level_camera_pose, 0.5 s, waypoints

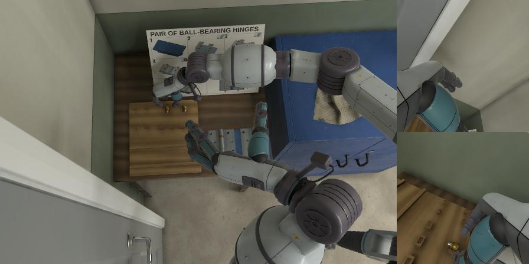R -127 1326 514, -4 99 -14, -100 -4 3, 19, tips 22 29 153, 23 82 155, 8 54 93. L 54 678 228, -18 37 91, 96 -14 24, 119, tips 21 14 152, 30 -130 154, 6 -130 154. Base. Camera 1385, 0 96 29, 100 0 0
R468832378496599486400496503019t500500500i500500500m500500500 L514669307482537591596486524119t500500500i500500500m500500500 B500500500

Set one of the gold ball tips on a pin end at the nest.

R469833377496599486400496503014t500505499i501497500 L513669307482537591596486524119
